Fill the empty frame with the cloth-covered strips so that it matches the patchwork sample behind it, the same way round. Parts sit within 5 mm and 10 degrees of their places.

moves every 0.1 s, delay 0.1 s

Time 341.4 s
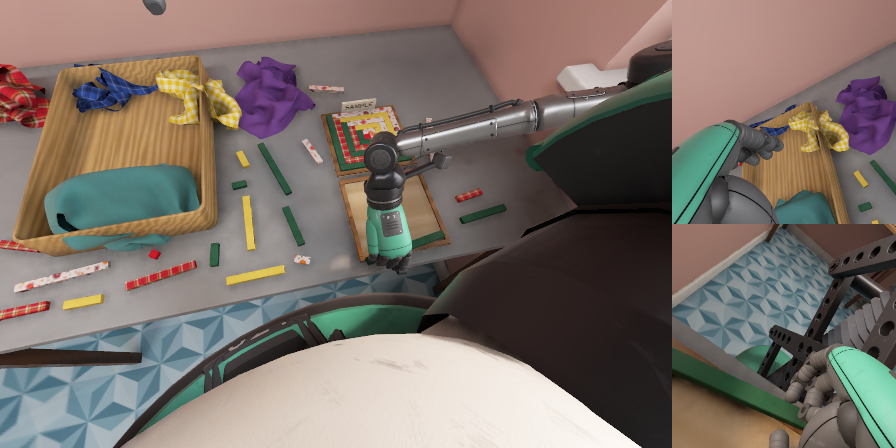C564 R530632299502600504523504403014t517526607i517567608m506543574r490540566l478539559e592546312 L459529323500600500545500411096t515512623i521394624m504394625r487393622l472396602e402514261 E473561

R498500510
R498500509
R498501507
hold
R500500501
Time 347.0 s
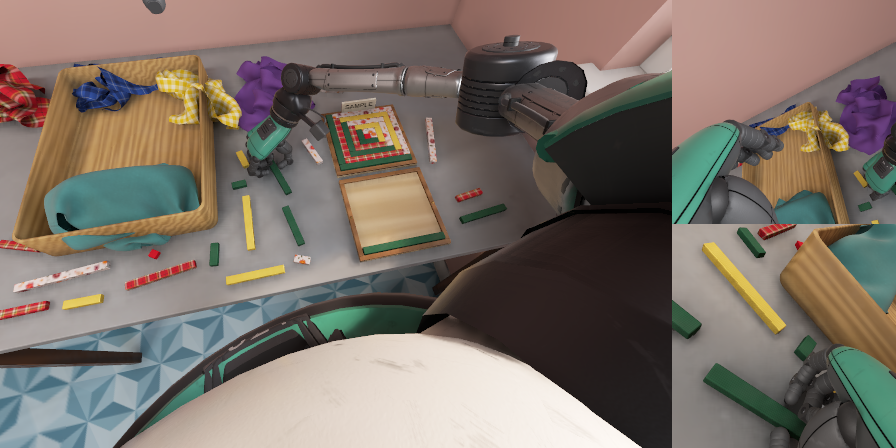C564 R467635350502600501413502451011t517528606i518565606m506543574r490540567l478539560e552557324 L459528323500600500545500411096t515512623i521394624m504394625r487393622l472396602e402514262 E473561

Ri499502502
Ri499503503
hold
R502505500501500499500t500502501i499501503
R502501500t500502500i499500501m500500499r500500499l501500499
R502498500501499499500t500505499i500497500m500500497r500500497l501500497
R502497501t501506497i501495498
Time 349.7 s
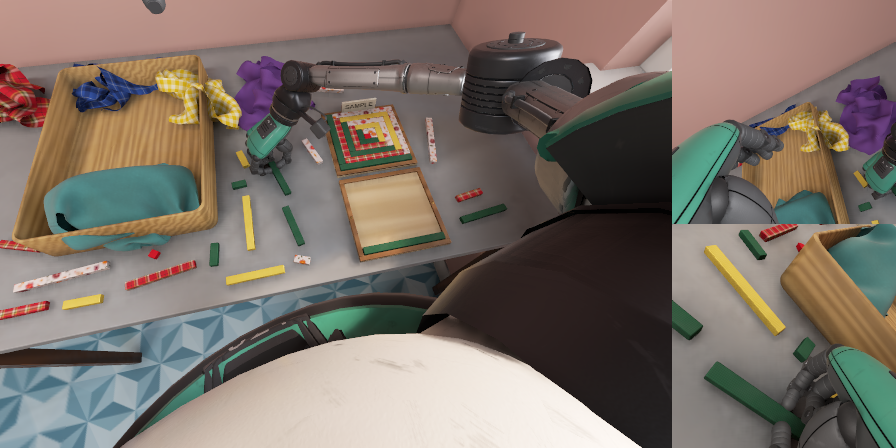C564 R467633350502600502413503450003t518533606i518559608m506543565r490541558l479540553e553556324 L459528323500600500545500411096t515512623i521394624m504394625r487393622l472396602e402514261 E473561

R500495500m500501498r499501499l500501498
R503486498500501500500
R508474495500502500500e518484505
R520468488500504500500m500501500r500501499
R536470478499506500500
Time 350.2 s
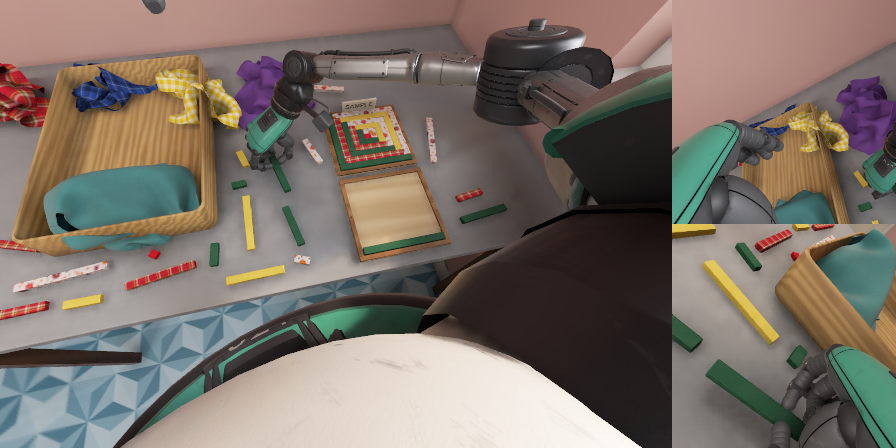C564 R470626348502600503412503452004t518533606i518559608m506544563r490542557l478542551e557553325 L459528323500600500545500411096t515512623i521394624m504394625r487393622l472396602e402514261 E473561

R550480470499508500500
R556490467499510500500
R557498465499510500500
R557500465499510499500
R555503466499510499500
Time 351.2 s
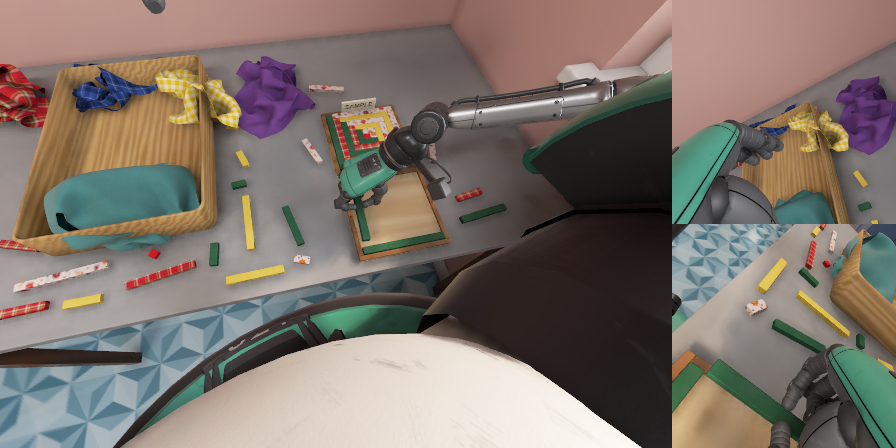C564 R515626320503600501402503478004t518533606i518559608m506545563r490542556l478542551e604536303 L459528323500600500545500411096t515512623i521394624m504394625r487393622l472396602e402514262 E473561

hold
hold
hold
R500503503502497501500
R500506505504494501500
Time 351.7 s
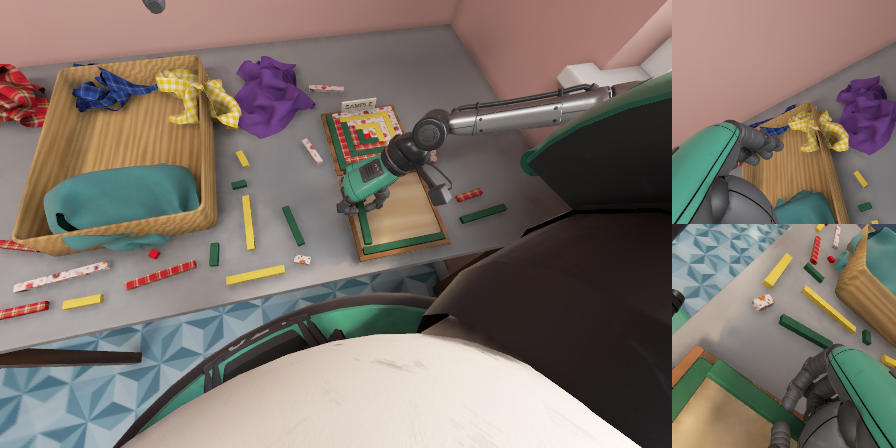C564 R516627320504600501402504478004t518533606i518559608m506545563r490542556l478542551e605536302 L459528323500600500545500411096t515512623i521394624m504394625r487393622l472396602e402514261 E473561

R500507504504494501500
R500506501
R500503497
R501501495
R501502496499501500500
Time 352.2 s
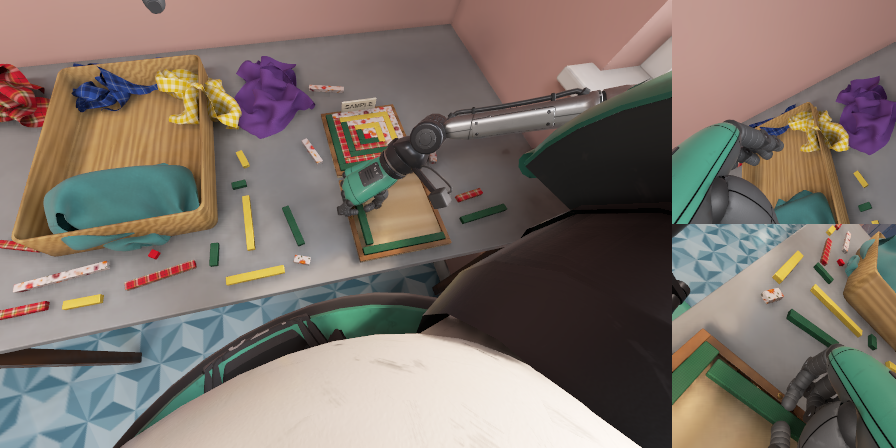C564 R516630321502600506404504472004t518533606i518559608m506545563r490542556l478542551e604538303 L459528323500600500545500411096t515512623i521394624m504394625r487393622l472396602e402514261 E473561

R500505498497500499500
R496504499
R493502498499500500500t500504498i501495497r500501500
R494499498t500501499i500498499r500501500
Rt500499500i500501500r500499500
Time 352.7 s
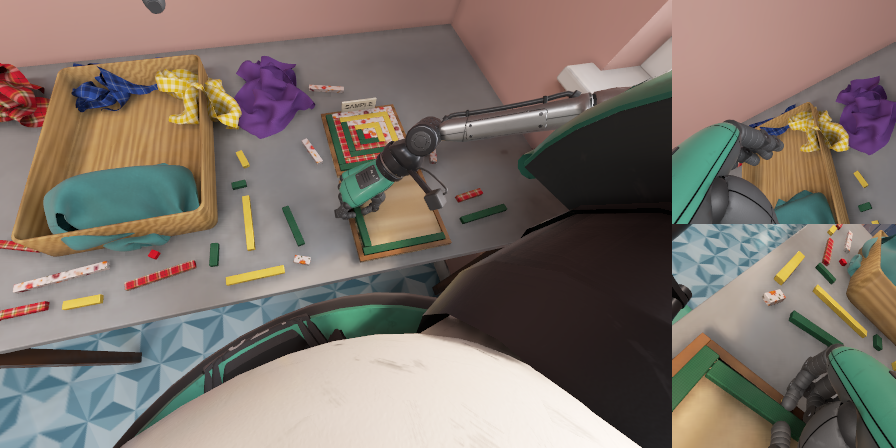C564 R515632320503600503404504473004t518533606i518559608m506545563r490543556l478542551e603539304 L459528323500600500545500411096t515512623i521394624m504394625r487393622l472396602e402514261 E473561

Rt500498500r500499500
Rt500497501i500502500
Rt500497500i499503500
Rt500499500i499504500m500499505r500500503l500499503
Rm500500506r500499504
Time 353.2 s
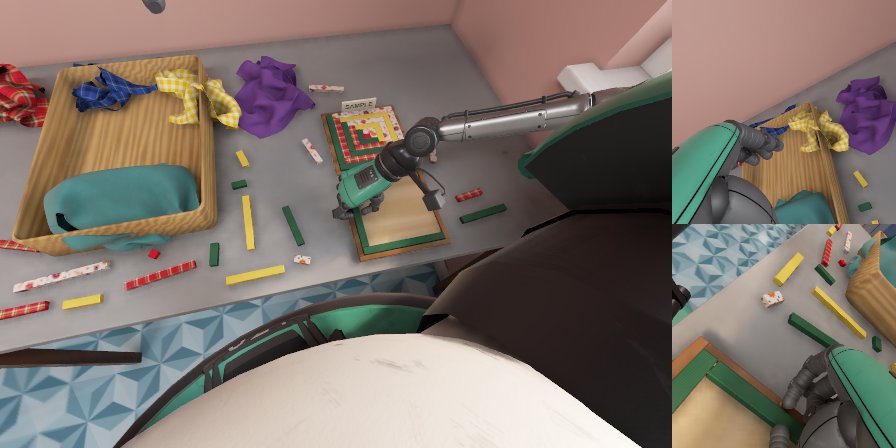C564 R514631320503600503404503473009t518529607i518562608m506545563r490542556l478542551e603539304 L459528323500600500545500411096t515512623i521394624m504394625r487393622l472396602e402514261 E473561

Rm500500506r500499507l501498506
Rm500500506l501499503
Rm500499505r500499504 Li499500500m500507500r500502500
Ri500500499r500500502l500500502 Li497500500m500533494r500520501l501508504
Rr500500502 Li495500500m501555473r501552487l503537506
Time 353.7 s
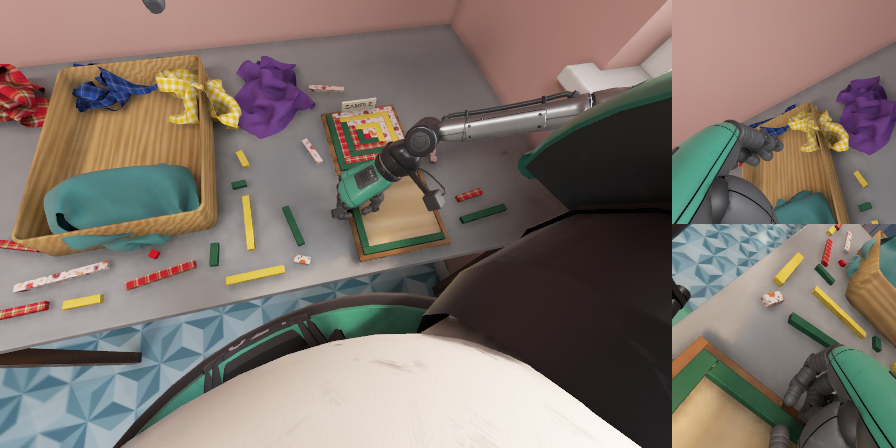C564 R514631320503600503404503473009t518530607i517565608m506544573r490540564l479540556e603539304 L459528323500600500545500411096t515512623i520394624m504399625r488395622l472396602e402514261 E473561

Lm502549457r502561457l507561486
Rl500500502 Li497500500m502526462r502540448l506552460
Lr502512463l504525456
Lm500503492r501501488l500503475
Rm500500501 Lm500500494r500500498l500500492
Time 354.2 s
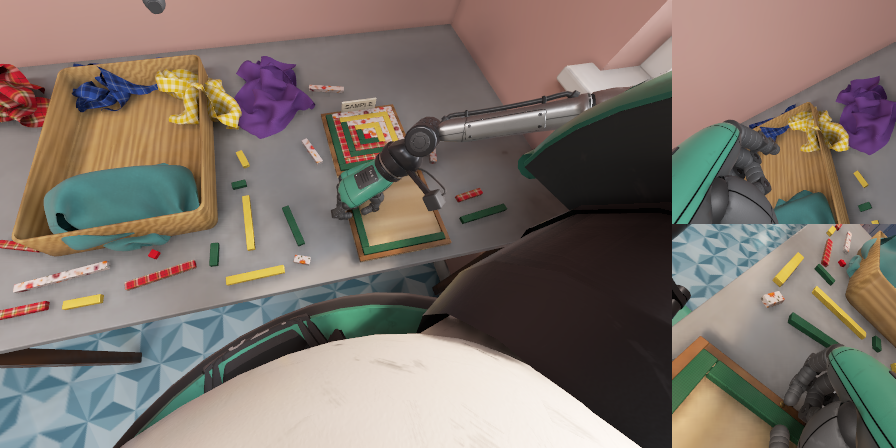C564 R514631320503600503404503473009t518530607i518565608m506544574r490540566l478539559e603539304 L459528323500600500545500411072t515512623i515395624m506456579r490460570l479462566e402514261 E473561

R500499500 Lt500498501i500507502m500500496r500500497l500499495
R500496499 L500499500t500492501i500512501
R501491499 L500498500t500488501i500515498e498494497
R505480501 Lt500487501i500511494e498494497
R511469504500501500500 Li500511487
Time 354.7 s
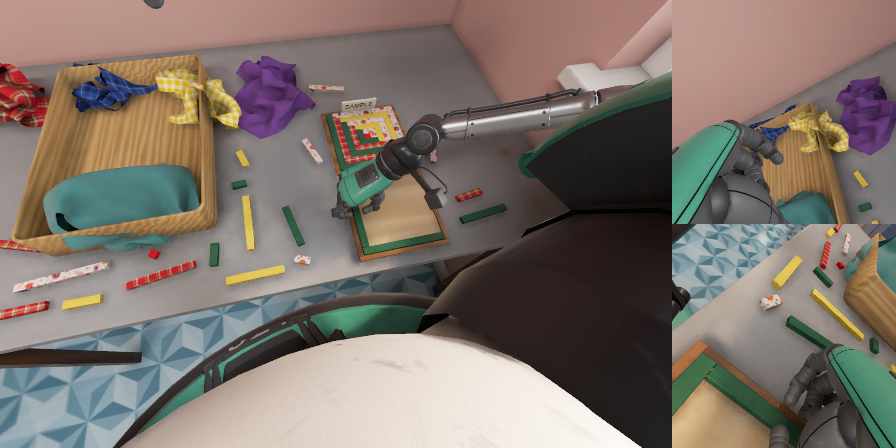C564 R515629319503600503404503473009t518530607i518565608m506543574r490540566l478539559e603538303 L459528323500600500545500411055t515504624i515411624m506457574r490460566l478461560e402513261 E473561

R525463511499504500500 Li501511485
R540465516499505500500 Lt500499497i501510489
R552475521499507501500 Lt500495493i501510496
R558486522499507501500e518479467 Lt500489485i501510499
R559496522498507501500 Lt501489484i501505500
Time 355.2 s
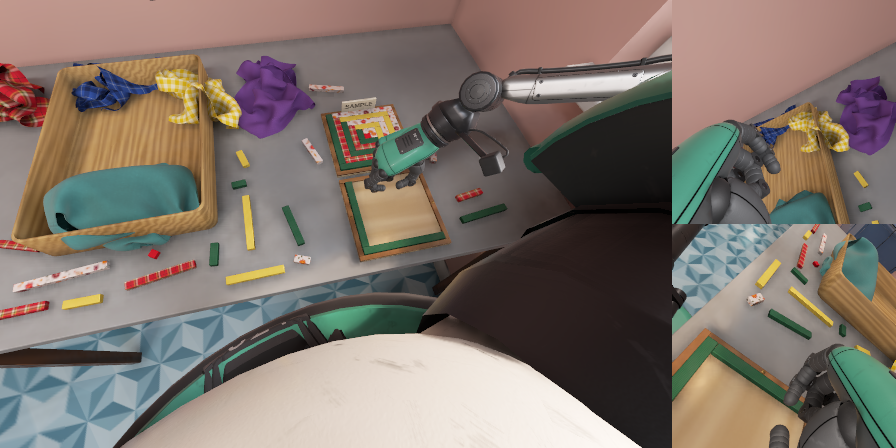C564 R532613326502600502402502480009t518530607i518565608m506543574r490540566l478539559e613526292 L459528323500600500545500411035t516492621i517428608m506457574r490460566l478461560e401512261 E473561

R553499521499507501500 Lt501491489i501505500
R543501516499506500500 Lt501491495i501504500
R531500512499504500500 Lt501490499
R516500507 Li500501500
Lt500500499i500504499m500500499r500500499l501500499
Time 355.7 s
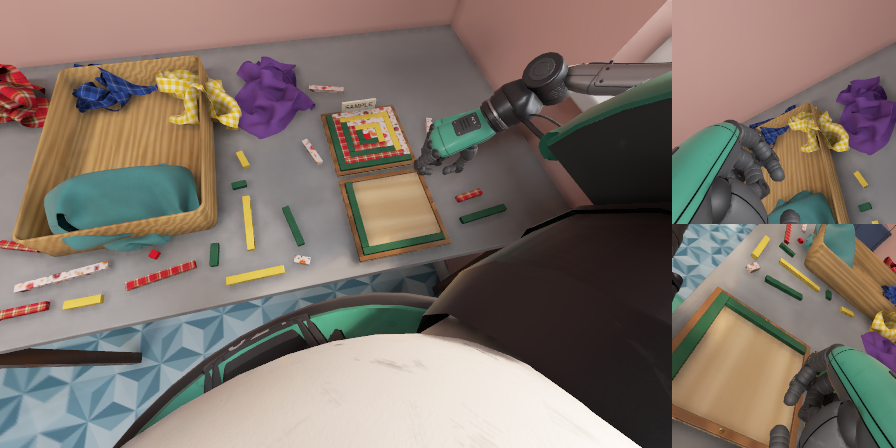C564 R554613334500600500401500490009t518530607i518565608m506543574r490540566l478539559e617521281 L459528323500600500545500411015t517476607i518435608m506457574r490460566l478461560e401512261 E473561

R500500500 Lt500502500i500501500m500499500r499500500l501500500
Lt500498500m500500501r499500500
Lm500500501r500500501
Lt500495500
L498501500499501500500t500499499i500502499m500500499r500500499
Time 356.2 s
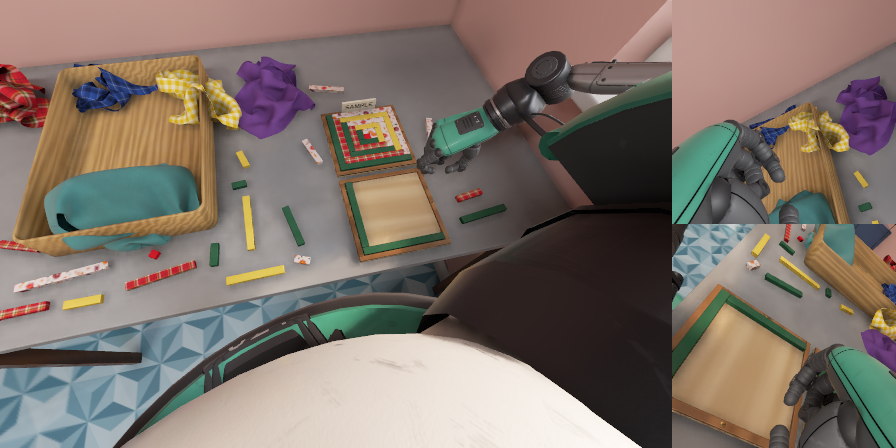C564 R555613335500600500401500490009t518530607i518565608m506543574r490540566l478539559e617521281 L459528323500600500545500411011t517473607i518436608m506457575r490460566l479461559e401512261 E473561

L493505500497502499500t500498500i499500500r500500499
L486511500495503498500e489505491
L479517500493505497500i500499500m500500501e485507487
L471523499491507496500e480509481
L465528497489509494500e477514477
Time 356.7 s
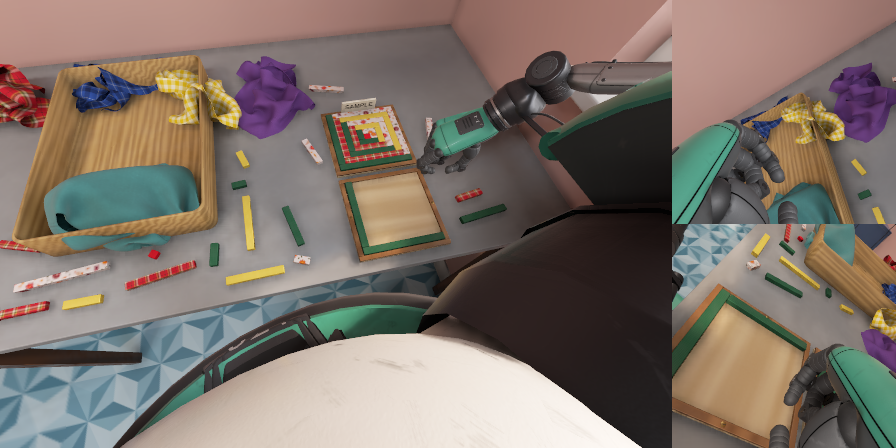C564 R555613335500600500401500490009t518530607i518565608m506543574r490540566l478539559e617521281 L452533323502600492539491408009t517470607i518436608m506457574r490460566l479461559e398514258 E473561

L459533494488510492500e474515470
L455537490489511490500e473518465
L451539487491512487500e474519460
L448542482492512485500e475520454
L445541478496510484500e477516446
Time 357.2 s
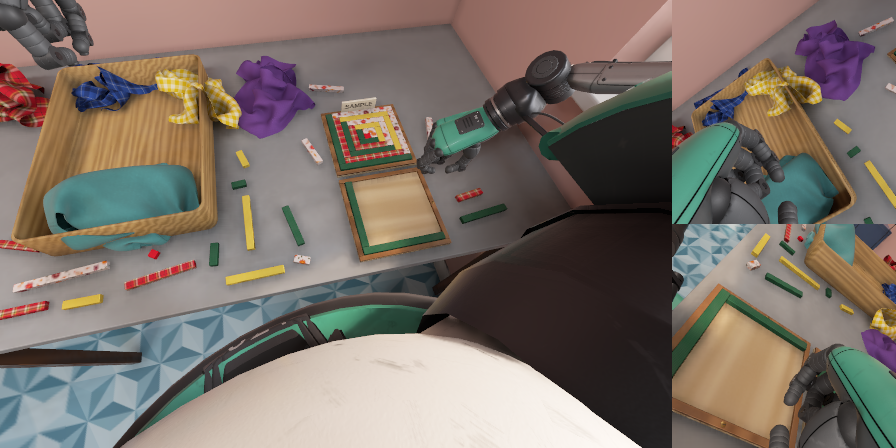C564 R555613335500600500401500490009t518530607i518565608m506543574r490540566l478539559e617521281 L431552318515595471518469407009t517470607i518436607m506457575r490460566l479461559e385522242 E473561

L444543473499508484500e481515443
L443540470503505484500e486513440
L442539466506503485500e491510439
L442536463509500488500e496506439
L442533460511497491500e501502440
